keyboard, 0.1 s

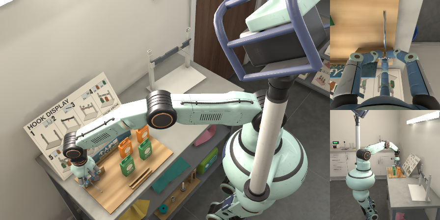R -359 1199 639, -1 100 0, -95 -1 -30, 16, tips 0 -15 144, 13 6 144, -16 9 145. Base. Camera 1264, -2 77 64, 100 3 0

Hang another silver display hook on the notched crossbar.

> d1 r14 w2 x15
